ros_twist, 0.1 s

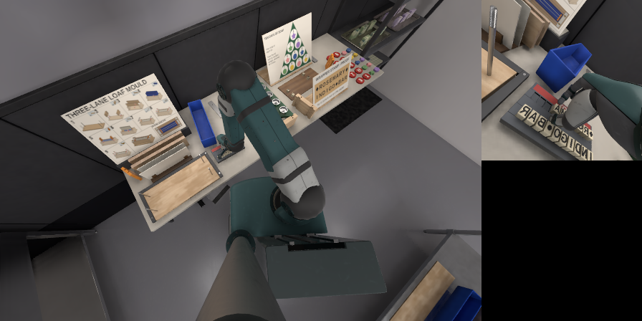R 432 256 40, 0 6 -100, 88 48 3, 14, tips 15 26 124, 16 67 125, 7 42 66. Base. Head -3 68. Camera -3 170 893, 37 -2 -93, -5 -100 0

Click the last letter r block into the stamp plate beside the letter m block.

twist: {linear: {x: 0.000, y: 0.001, z: 0.025}, angular: {x: 0.00, y: 0.00, z: 0.00}}
gripper: {position: 0.015}
thumb: {thumb_x: 0.000, thumb_y: 0.000, thumb_z: 0.000}
index: {index_x: 0.000, index_y: 0.000, index_z: 0.000}
middle: {middle_x: 0.000, middle_y: 0.000, middle_z: 0.013}
cmd_vel: {linear: {x: 0.000, y: 0.000}, angular: {z: 0.00}}
head: {pan: 0.00, tilt: 0.00}
